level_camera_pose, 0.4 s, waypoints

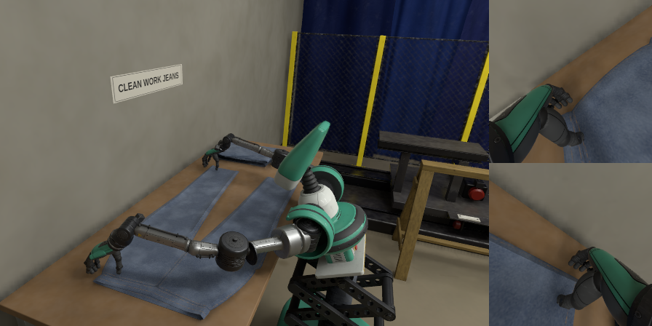R -172 798 1821, -3 100 1, -90 -3 43, 65, tips 15 7 125, 21 87 126, 4 88 125, -12 88 122, -28 90 109. L -441 792 907, -2 100 0, 98 2 -21, 66, tips 15 -6 125, 21 -87 126, 4 -87 125, -12 -88 122, -27 -90 109. Base. Camera 1620, 1 39 92, 100 -4 0
R457699705497600501410497543065t500500500i500500500m500500500r500500500l500500500 L390698477498600500598502479066t500500500i500500500m500500500r500500500l500500500 B500500500

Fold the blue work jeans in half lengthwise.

R457701705497600501410497543065m500501500l500501500 L390700477498600500598502479066
